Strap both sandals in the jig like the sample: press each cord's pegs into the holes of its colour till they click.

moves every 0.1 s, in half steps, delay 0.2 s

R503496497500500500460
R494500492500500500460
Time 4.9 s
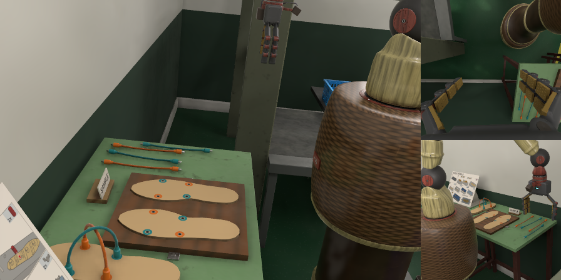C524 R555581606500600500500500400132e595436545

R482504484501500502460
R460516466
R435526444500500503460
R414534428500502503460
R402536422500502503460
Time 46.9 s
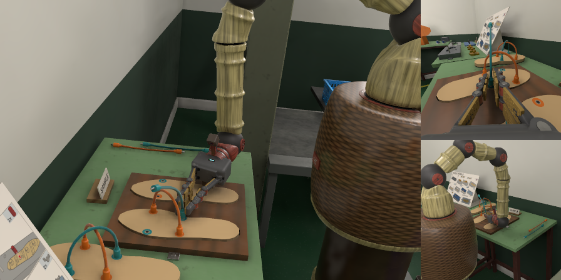C524 R499636458462520410408500539012e526518520

R509514498
hold
hold
R504504499
R502496499505500496514
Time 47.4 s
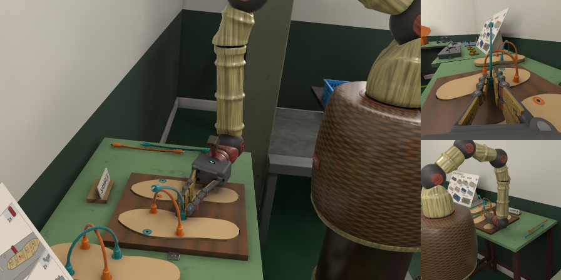C524 R499637458461519410408499539012e526519520

R500496500
hold
R503496500
hold
hold
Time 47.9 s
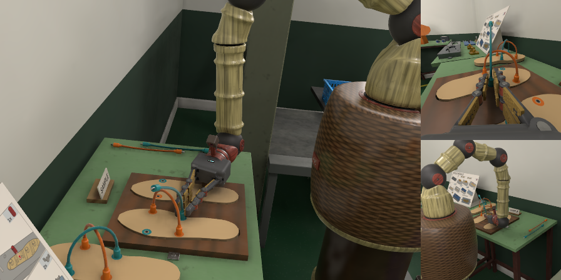C524 R499637458462521410408500539014e526518520

hold
hold
R501494502500500500522
R501484502
R503470500496500501500
R503448500488502504500
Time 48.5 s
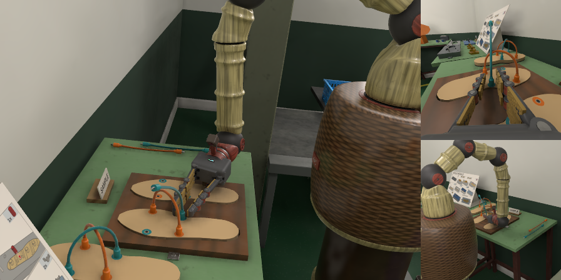C524 R499637458462522410408500539026e526517520

R503432500481504508500
R499420496473506511500
R498418488468506515500
R494424477465504518500e487524474
R488432466464502516508e477534459
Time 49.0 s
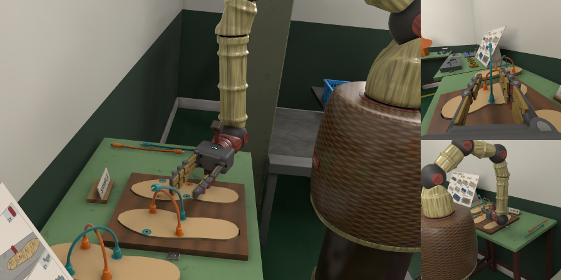C524 R499622457458507410409500542048e527513520

R483446457464498516500
R484456454466498515500
R489470468476498512500
R498482481487498506500
R502490496494500502500
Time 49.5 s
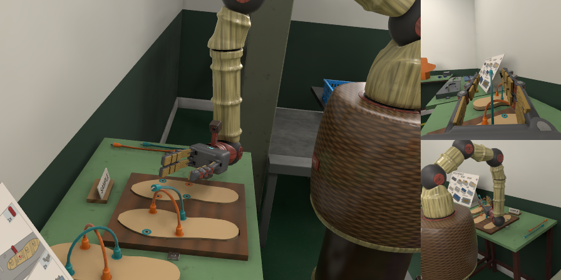C524 R495608448459476412410500543056e524519510

hold
hold
hold
R497500493504500499472
R491502482509500498500
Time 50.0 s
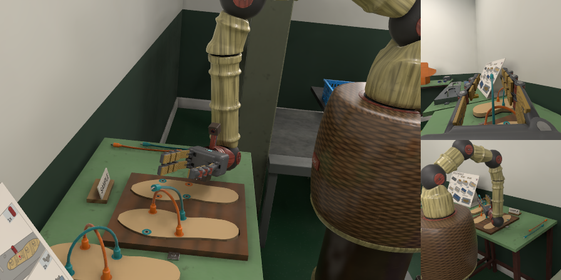C524 R494607447459472413409500543056e523522507

R484506467515500493500
R478508453518500491500
R475506443519500492500
R475504443516500495500
R479500455
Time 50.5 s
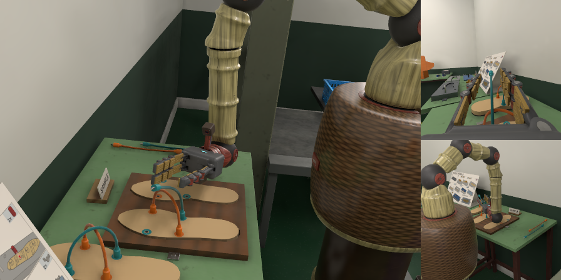C524 R490609439458483411409500542044e523517502

R487498472
R494496487
hold
hold
hold
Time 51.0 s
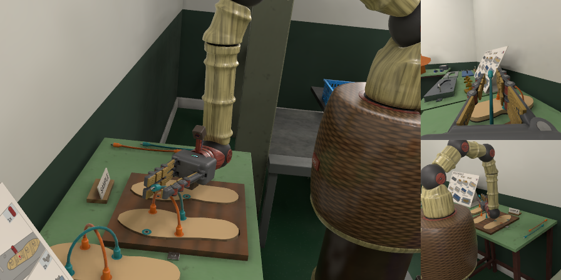C524 R486610430458489410409500542028e523513493

hold
R503496503500500500496
R503494503500500500472
hold
hold
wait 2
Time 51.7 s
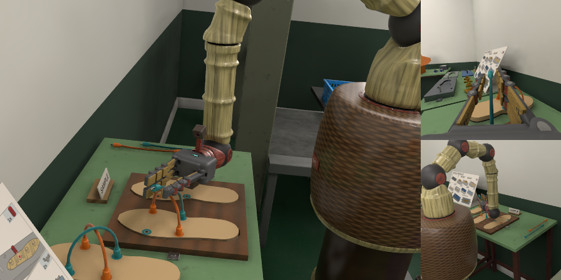C524 R486610431458489410409500542025e523512493

hold
hold
hold
hold
hold
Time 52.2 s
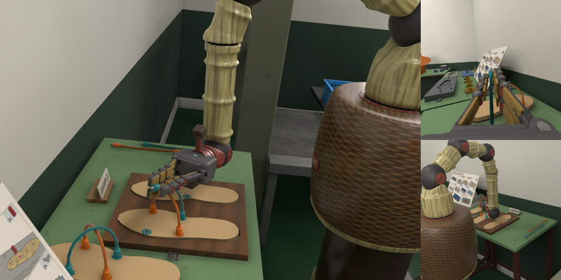C524 R486610430458489410409500542012e523513493

R503498503506500498500
R502500506515502493500
R500502510527502486500
R499504511539502482500
R497506512547502478500
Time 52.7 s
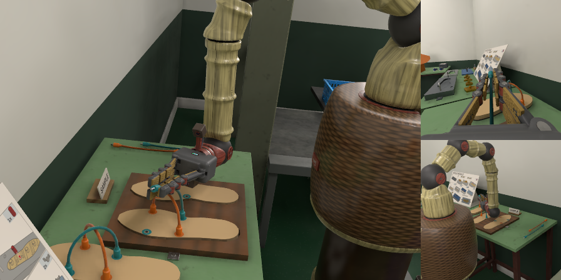C524 R486610431457494410410500543012e524510493

R497508512551502477500
R497510512554504475500
R496510511554504475500
R496508511553504473500
R496510511554502472500
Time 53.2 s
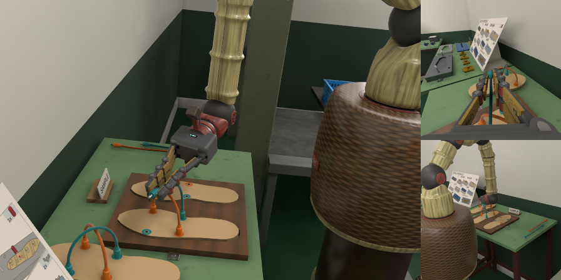C524 R485613434458536417411500545012e530484492

R493510511554502472500
R495512509553502473500
R496512508547504475500
R498512507542504479500
R498510507536502481500
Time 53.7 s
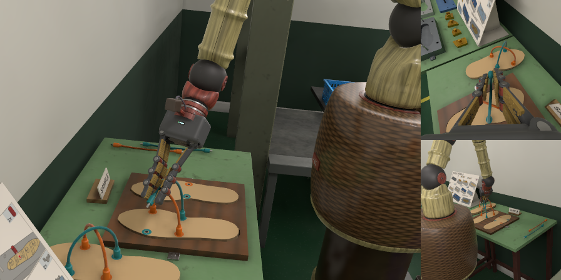C524 R484616436471577444412501547012e540464482

R497508505529500485500
R498508504523500487500
R501508504520502489500
R502506506520502489500
R502506506520502489500
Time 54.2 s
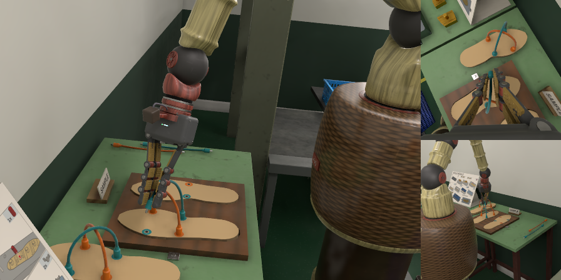C524 R482619437483594469413501549012e539460473

R501510507523502487500
R499514508527502486500
R496514508532502485500
R495516509533502484500
R493524511538502480500
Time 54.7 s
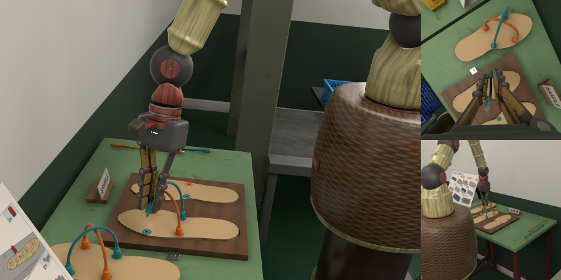C524 R482622437494599487413501550012e538463466

R494528512538504480500
R498524510529502485500
R501514507518502491500
R502502506507500497500
hold
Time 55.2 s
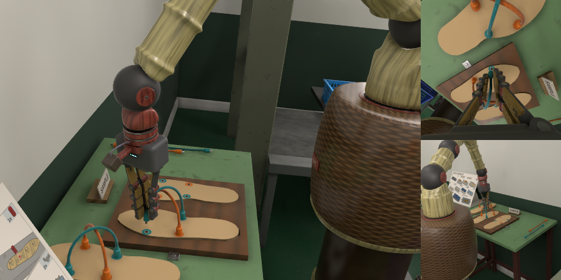C524 R480629439510598515415500552012e533477456

hold
hold
hold
R501502502
R503506503502500499500
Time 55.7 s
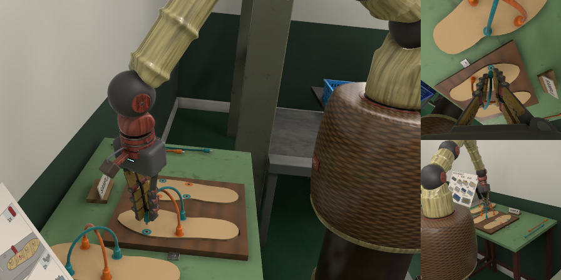C524 R480629440511598519415500552012e533479455

R503508503
R503508503502500499500
R503508503502500499500
R504508505
R503508503503500500500
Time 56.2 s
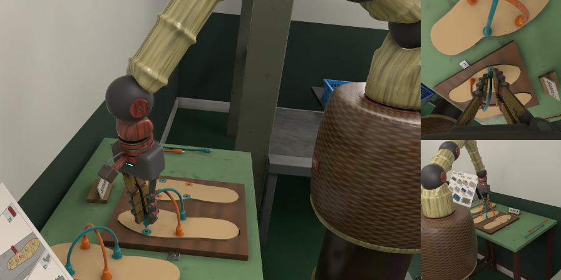C524 R480631440512597519415500552012e532481455

R503508503
R503506500
R501506502
R503506503
R504506505
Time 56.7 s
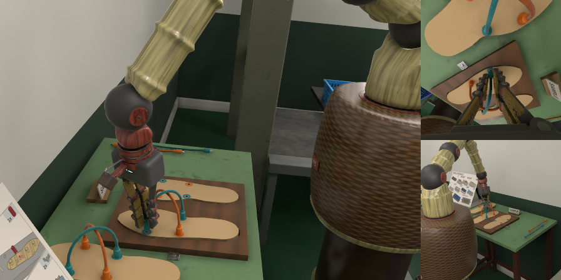C524 R480634440513597521415500552012e531484454

R505508503
R505512503
R505512503
R505512503
R507516505
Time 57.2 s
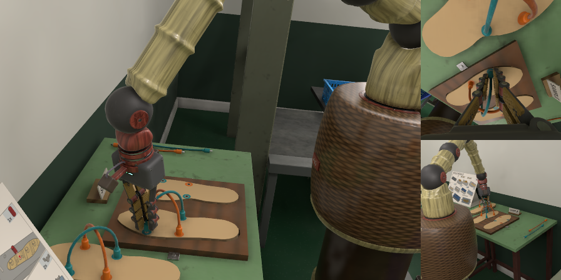C524 R480636440512597521415499552012e531485454

R508516504499500498500
R509514505
R511518507
R511520507
hold
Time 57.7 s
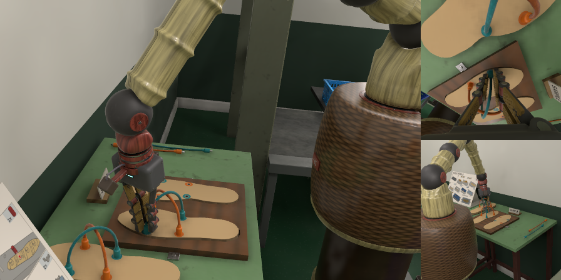C524 R480637440512597521415500552012e530486454

hold
R505508503
R503500500500500497514
R500498500
hold
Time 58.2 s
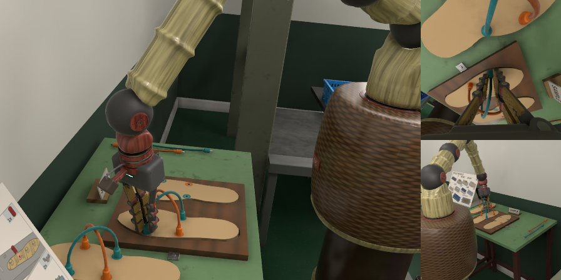C524 R480637440512597521415500552012e530487454

hold
hold
hold
hold
R504494502
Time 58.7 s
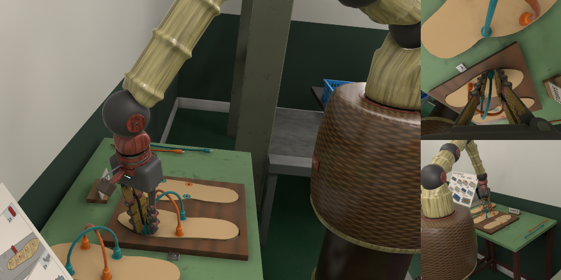C524 R480637440514597521415501552024e530487454

R504492502
R502482499
R500464497498498501500
R499436496498490501500
R496414498498482501500
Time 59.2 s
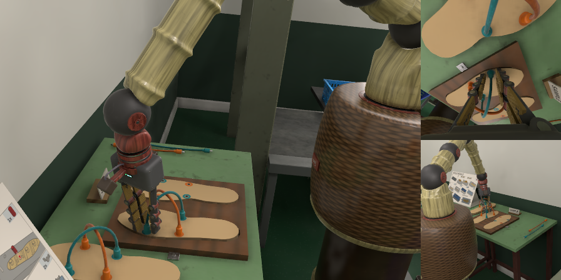C524 R480636440513597521415501552026e530486454

R491412508498472501500
R486428521498462501500
R484450541498452501500
R478468556497444500500
R473484575497440500500
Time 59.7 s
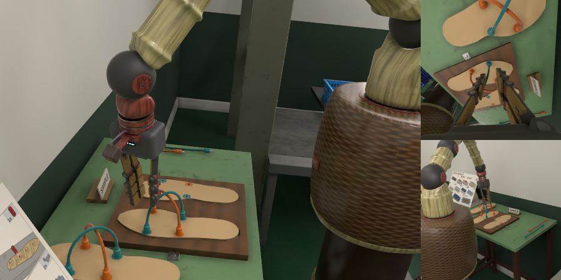C524 R478618440508597521406500535026e536472457

R470494588497440500500
R472504599497442500500
R471508605497444500500
R471514611497448500500
R468514610497450500500
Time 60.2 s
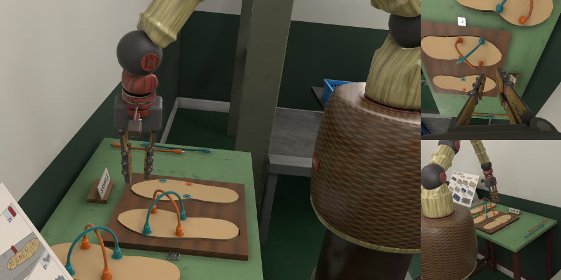C524 R471615459497598519401500485026e536465468

R470518613499452498500
R470518613499452498500
R469518615499454498500
R469518615497456500500
R470518616499456498500
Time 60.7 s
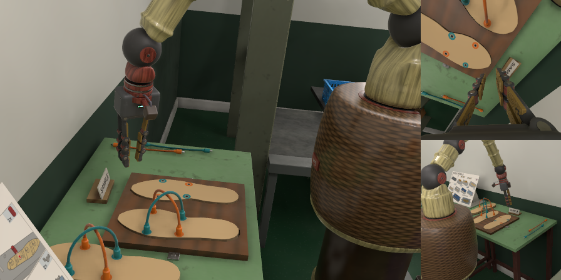C524 R463620487491599514417500444026e531466486

R471518618499456498500
R470518616499454498500
R470518616499454498500
R470520613500454497500
R472520612500454497500
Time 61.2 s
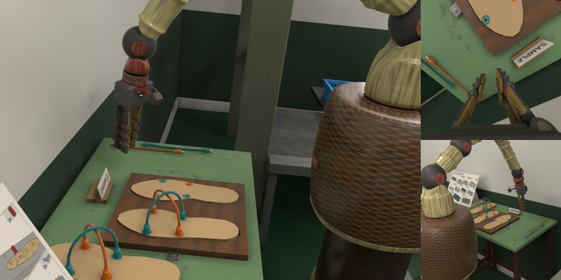C524 R455626516489599507444500417026e526472506

R472524609500452500500
R475526602500452500500
R481528579502462499500
R486526552502472499500
R493520523
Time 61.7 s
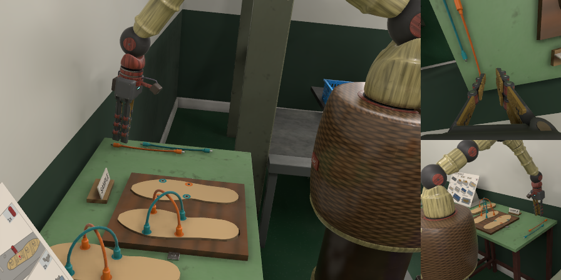C524 R448632544489599501482499402026e524484525

R498512507501494502500
hold
hold
hold
hold
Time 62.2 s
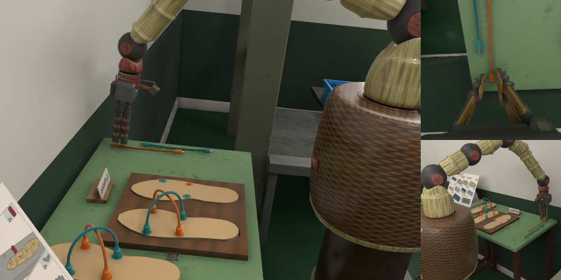C524 R445638552490599500495500400026e522491530

hold
hold
R502496496
R503496495
hold
hold
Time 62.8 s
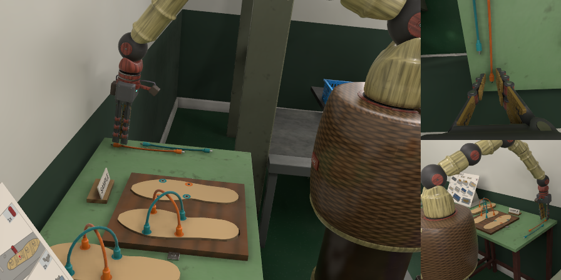C524 R445638552489599500495500400026e522491530

hold
R500504497
R499512498500502500500
R500518497
R502518499
R503514497
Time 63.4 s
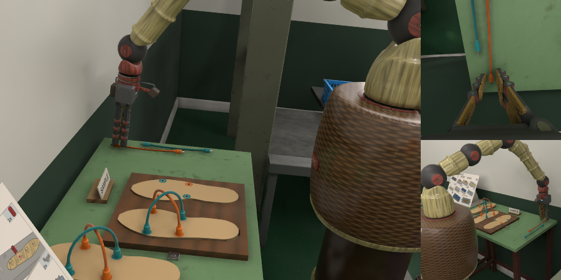C524 R445640551490599500494500400026e522492530

R502508499
hold
hold
hold
R502498499
R502500499
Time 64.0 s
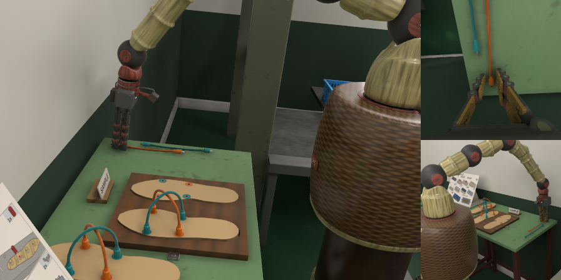C524 R445643551490599500494500400026e521496530

R502504499
R502496499
hold
hold
hold
hold
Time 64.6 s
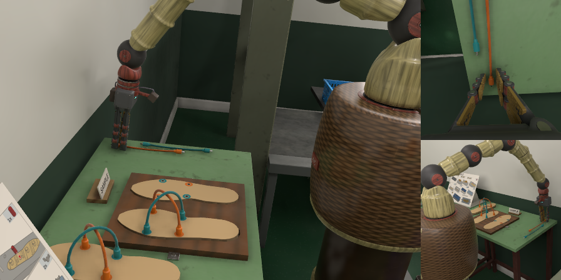C524 R445643551490599500494500400026e521496530

hold
R505494496
hold
R503496497
R504498499
hold
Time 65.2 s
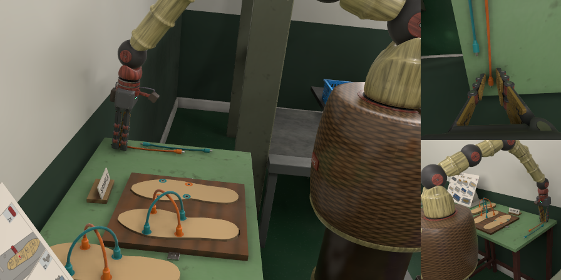C524 R445643551490599500494500400026e521495530

hold
R502498499
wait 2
R502496499
R502494499
R500496500
R500498500
hold
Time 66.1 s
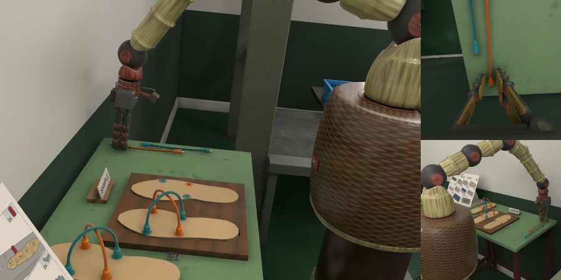C524 R445643551490599500494500400026e521495530

hold
R502498499500500500474
hold
hold
R502498499501500502500
hold
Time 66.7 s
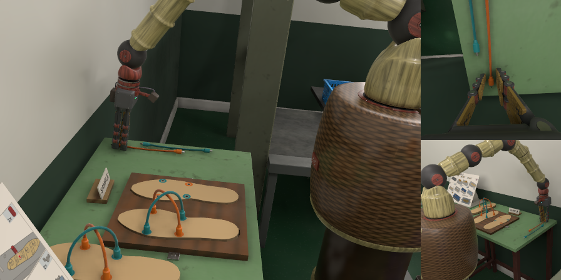C524 R445643551490599500494499400026e521496530

hold
hold
hold
hold
hold
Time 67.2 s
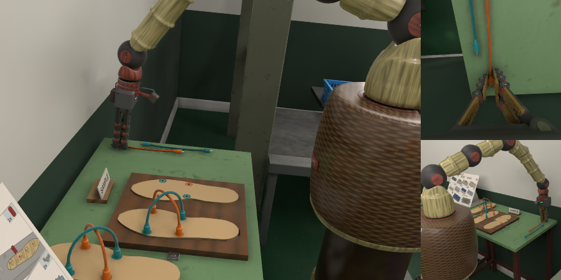C524 R445643551489599500494500400013e521496530

R503488497
R503474497
R502444499502500499500
R503414500500502497500
R505388503501504494500
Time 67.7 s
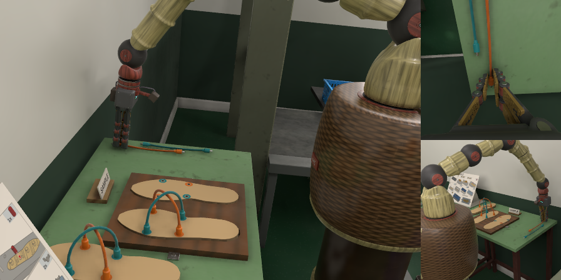C524 R445642551489599501494500400012e521494530

R509376508500508490500
R513378510497512484500
R517390512497520480500
R522412508496528475500
R528434503494534474500
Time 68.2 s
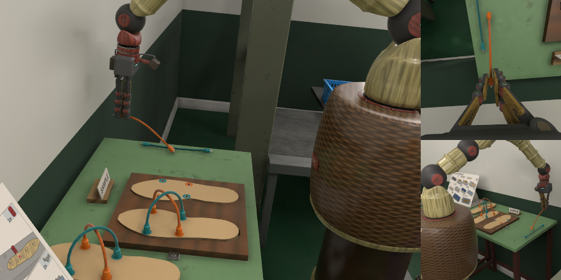C524 R446616553495600501489500401012e527478529

R537460491493540475500
R542480482492546478500
R543492471491550479500
R547502460489552480500
R548508451487552484500
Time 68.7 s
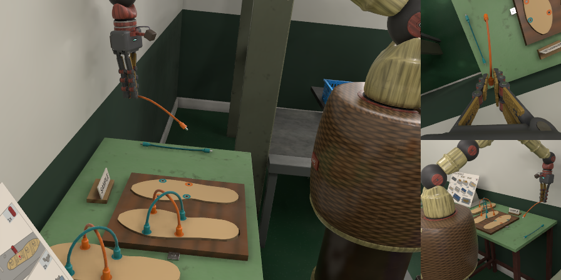C524 R453602553514599494459500409012e529476530

R550514444486554486500
R549514440483554485500
R550518437483552485500
R548518436480550488500
R551518436477548488500
